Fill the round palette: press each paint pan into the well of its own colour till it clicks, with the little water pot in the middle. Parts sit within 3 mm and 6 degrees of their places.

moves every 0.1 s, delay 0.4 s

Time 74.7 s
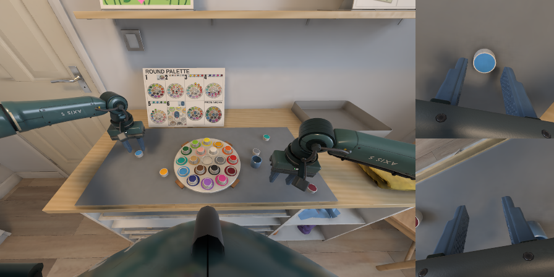C543 R567606310501600506402500518042e629548262 L427608350500600500401500484042e387535288 E500543

R524507499498500500500
R515505499
R507502499499500500500
hold
hold
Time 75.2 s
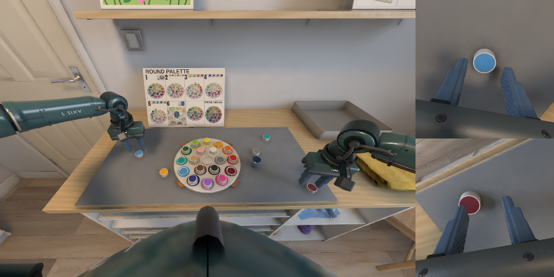C543 R590608308500600501402500518042e634544247 L427608350500600500401500484042e387535288 E500543

hold
R499510500
R499519500
R500518500
R500509501
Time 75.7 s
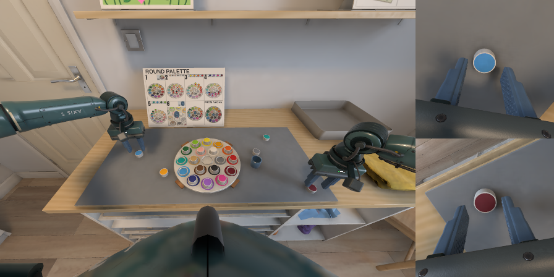C543 R593609308500600500402500518042e634543246 L427608350500600500401500484042e387535288 E500543

hold
hold
R501500500500500500460
R500500500500500500460
R500500500500500500460
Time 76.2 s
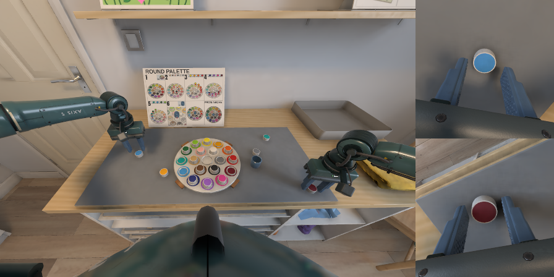C543 R593616308500600500402500518042e634545248 L427608350500600500401500484042e387535288 E500543

hold
hold
hold
R500498500
R500492500
R497485500
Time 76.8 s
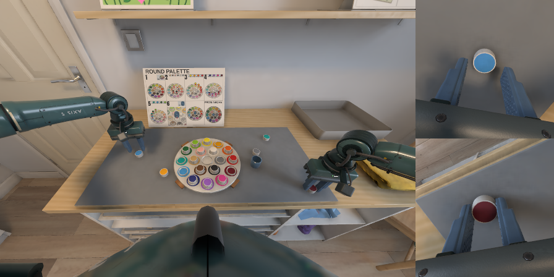C543 R593616308500600500402500518028e634545248 L427608350500600500401500484042e387535288 E500543

R490482502
R480483505
R468486509
R458489511e489507536
R451492513
R448494513
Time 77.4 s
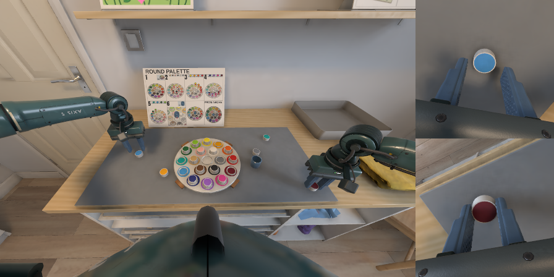C543 R590609309500600500402500518028e633545250 L427608350500600500401500484042e387535288 E500543

R447498513
R447499514
R446500514
R447500513
R448501513
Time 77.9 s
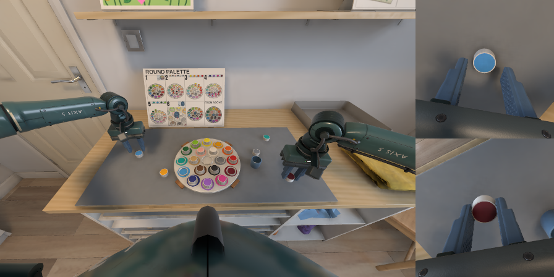C543 R566605315500600499402500518028e624551272 L427609350500600500401500484042e387535288 E500543

R450503513
R458504511e465503526
R466505508
R477505506
R486504504
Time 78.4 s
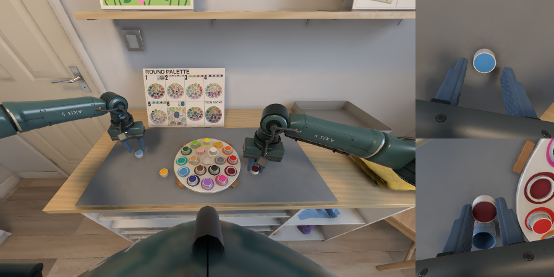C543 R538605323500600499402500518028e604556294 L427609350500600500401500484042e387535288 E500543

R494502502
hold
hold
R500506500 L500507500
R499512500 L500513500
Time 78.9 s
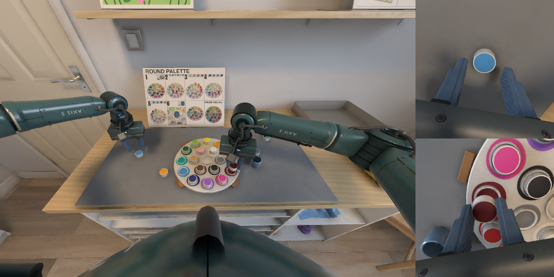C543 R524607326500600499402500518028e594557300 L427608350500600500401500484042e387535288 E500543

R499513499 L500515500
R500511500 L501511500
R500511500 L501507499
R500513500 L500504500500500500460
R500513499 L500502501500500500460
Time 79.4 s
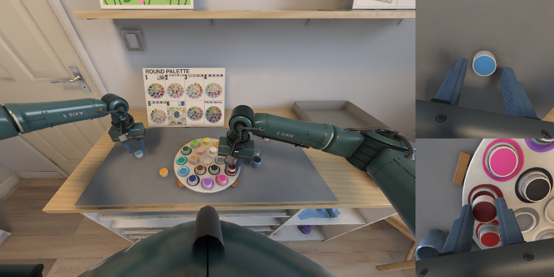C543 R524611326500600499402500518028e594558299 L427612350500600500401500483042e388537289 E500543

L500501501500500500464
R499505499
R499499499
R499497499
hold
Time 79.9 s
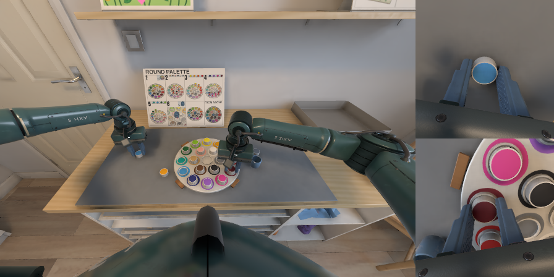C543 R524613327500600500402500518028e594559300 L427615350500600500401500483029e388538290 E500543

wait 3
R499497499500500500514 L500493500
L502485499
L508481497e500487499
L515483493e500489499
L523485490e503491502
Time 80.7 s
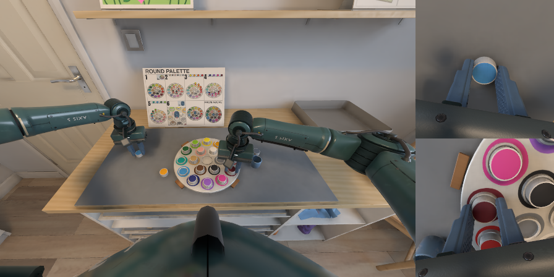C543 R524613326500600500402500518028e594559299 L427614349500600500401500484028e388537289 E500543

R500499500 L530488486
R501492501 L536492484
R503485503 L540494482
R510483508 L540498482
R518485514 L540499482
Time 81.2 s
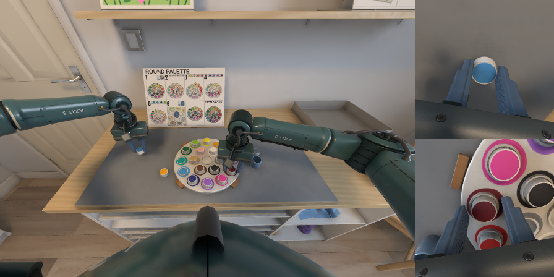C543 R524612326500600500402500518042e594559299 L434605346500600500401500483028e389532290 E500543

R528490523 L540500481
R537494530 L541500481
R542500534 L539502482
R542504534 L536503484e521497514
R538509531 L532504485
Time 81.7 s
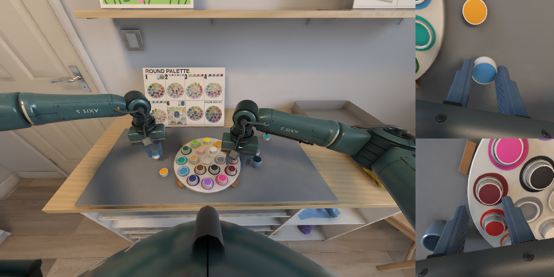C543 R530605331500600500402500518042e598554298 L455603336500600500401500484028e396531296 E500543

R531511524 L525505488
R522511517 L518505492
R513507510 L511503496
R505504505 L505502498
hold
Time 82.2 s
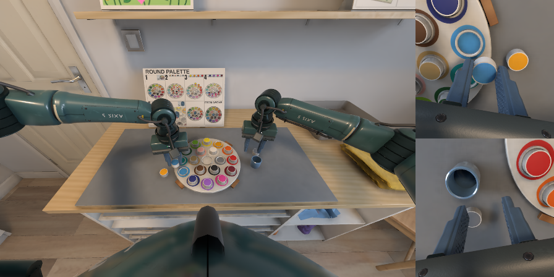C543 R551607347500600500402500518042e604553294 L474605327500600499401500483028e407531303 E500543

hold
hold
hold
R500506500 L499506500
R500513500 L499511500
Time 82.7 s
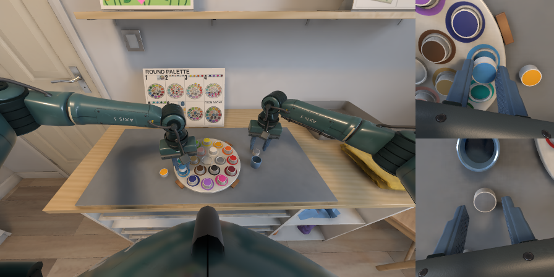C543 R556610351500600500402500518042e604554294 L478607325500600499401500484028e409532304 E500543

R500515500 L500513500
R500511500 L500511501501500500500
R500507500 L500512500
R500504500500500500460 L500512499
R500502500500500500460 L500513499
R500501501500500500462
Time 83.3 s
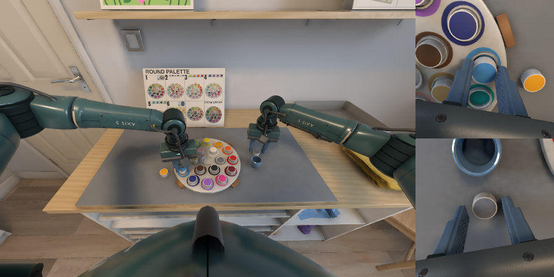C543 R556615351500600500402500518042e604556294 L478611326500600500401500483028e409534304 E500543

L500506500
L500499500
L500498500
L500497500
hold
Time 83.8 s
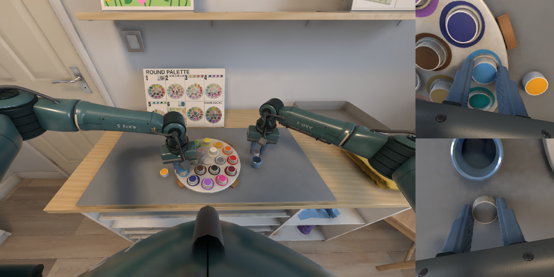C543 R556616351500600500402500518028e604556294 L478612326500600501401500483028e409535305 E500543

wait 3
R499492499 L500497500500500501514
R497484499
R491481497
R483484495
R472486492
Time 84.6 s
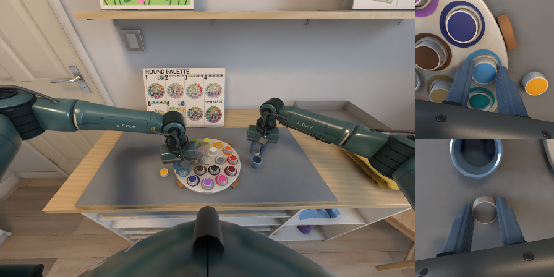C543 R555615351500600500402500518028e604556294 L478612326500600500401500483033e409535304 E500543

R463488489 L499500500
R457492487 L499493500
R455495487 L496486500
R455498486 L487486499
R456502487 L475492499
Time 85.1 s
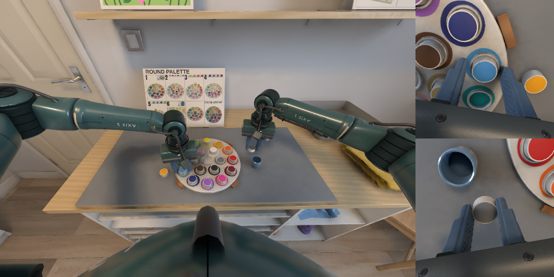C543 R544606348500600500402500518028e599553297 L478611326500600500401500483042e409534304 E500543

R462505489 L466499500
R469506491 L462505500e470499480
R479505494 L469507499
R488503496 L481506499499500500500
R495502498 L491504500
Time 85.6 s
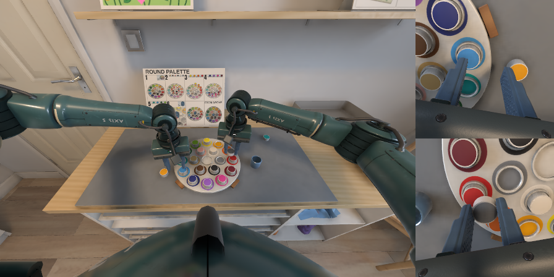C543 R521606341500600500402500518028e586555304 L469606326500600500401500483042e401532299 E500543

hold
R500500500
hold
R500501500 L500501500
R500506500 L500506500
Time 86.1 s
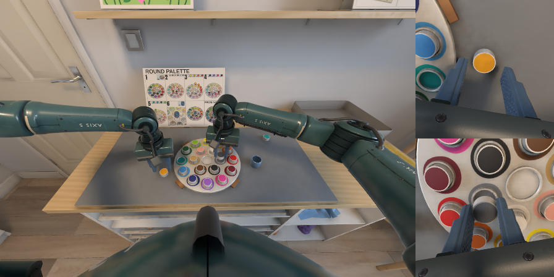C543 R515607339500600500402500519028e581556306 L459609326500600500401500483042e394532294 E500543

R500511500 L501512500
R500512500 L501514500
R500511500 L500512500
R500511500 L500507500
R500513500 L500504500500500500460
R500513500 L500501500500500500460
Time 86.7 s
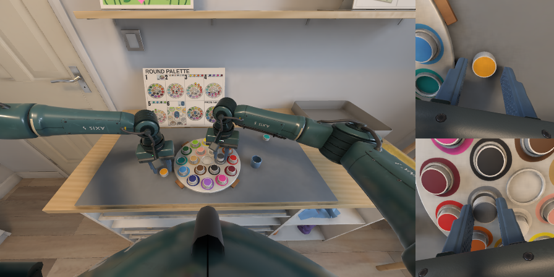C543 R515611339500600500402500518028e581557305 L459613326500600500401500483042e395534295 E500543

L500501501500500500460
R500506499
R500499499
R499498499
hold
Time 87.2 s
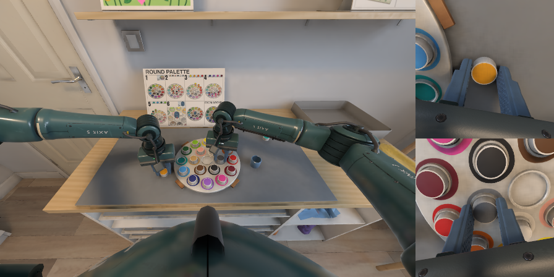C543 R515613340500600501402500518028e581558306 L459615326500600500401500483029e395536296 E500543

R499497500
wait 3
R499497499499500500514
hold
R501499500
hold
L500496500
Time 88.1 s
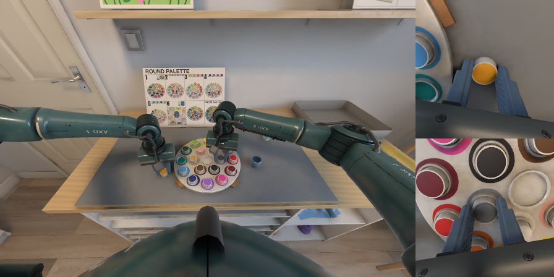C543 R515613339500600500402500519029e581558305 L459615326500600500401500483029e395535295 E500543

R500501500 L501488500
R500498500 L505482503
R501492500 L512482508
R505488503 L521484515
R513489508 L529487520
